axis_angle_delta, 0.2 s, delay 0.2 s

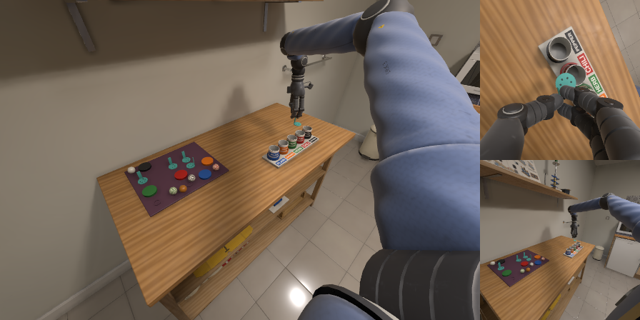R 868 -700 160, -12 -4 -99, -95 29 11, 0, tips 0 -6 175, 15 9 177, -15 7 176. Base. Head -24 40. Camera 135 -43 626, 70 -31 -65, -41 -91 0

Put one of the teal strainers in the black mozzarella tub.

position: -1.1 -6.4 -1.5; rotation: -0.40 -0.03 0.92 1.5; thumb: 0.0 0.5 -0.3; index: 0.0 -0.7 -0.3; middle: 0.0 -0.3 -0.1
